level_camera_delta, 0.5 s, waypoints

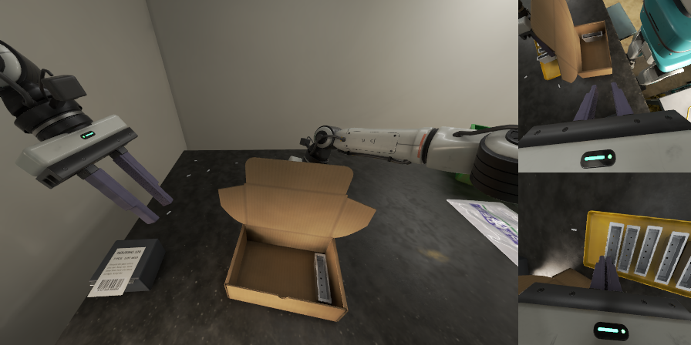R 102 446 432, -33 94 1, 94 33 7, 3. L -193 249 223, 49 87 -9, -18 0 -98, 34. Base. Head 0 37. Camera 530, 0 60 80, 100 0 0

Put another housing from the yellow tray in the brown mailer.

R648444448497508488497 L501500500500500500500 B500500500 E500500
